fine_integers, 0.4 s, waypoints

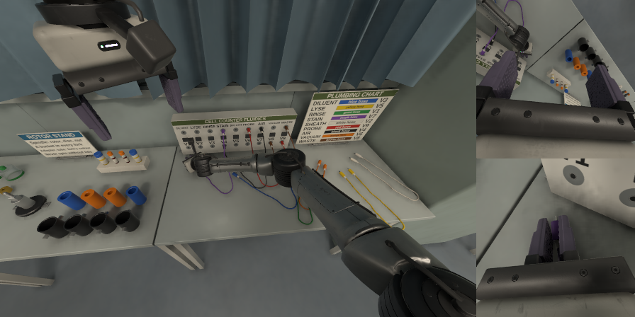R 770 -211 23, 86 2 -50, 2 -100 0, 12. L 471 -76 477, 0 0 -100, 0 100 0, 94. Base. Camera 220 -51 604, 51 -44 -74, -65 -76 0
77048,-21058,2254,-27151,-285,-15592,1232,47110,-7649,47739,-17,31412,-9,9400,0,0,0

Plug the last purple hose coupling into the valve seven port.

72354,-26983,14738,-27673,1528,-15921,46,47094,-7644,47742,-16,31413,-6,9400,4,-1,-1
